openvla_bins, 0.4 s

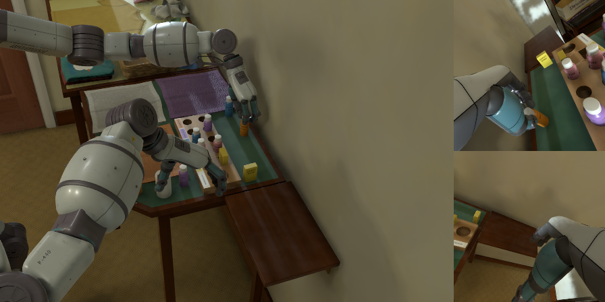R -92 84 1231, -3 73 68, 100 -1 6, 119, tips 21 -14 152, 30 130 154, 6 130 155. L 57 -115 1679, 9 72 68, -53 -55 65, 14, tips 22 -40 153, 30 -75 154, 6 -75 155. Base. Camera 1134, 3 -73 -68

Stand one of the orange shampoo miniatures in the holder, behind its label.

128 128 128 128 128 128 255 128 128 128 128 128 128 128 128 128 128 128 128 128 128 128 0 128 124 127 128 131 127 128 130 127 128 128 128
